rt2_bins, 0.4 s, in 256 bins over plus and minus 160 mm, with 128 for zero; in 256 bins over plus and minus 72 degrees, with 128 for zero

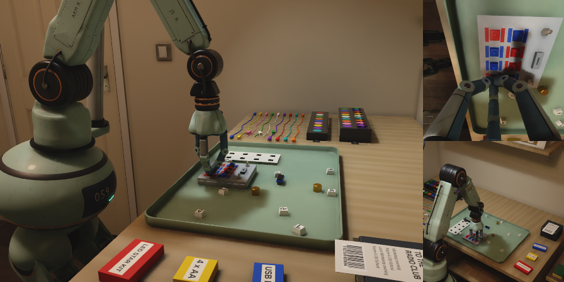R 357 32 45, 0 0 -100, 88 -47 0, 0, tips 0 -6 147, 5 4 147, -7 4 147. Base. Camera 644 -768 352, -32 91 -27, 95 32 -4

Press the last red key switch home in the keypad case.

0 133 129 141 135 129 123 255 128 126 128 130 129 128 127 129 128 128 128 128
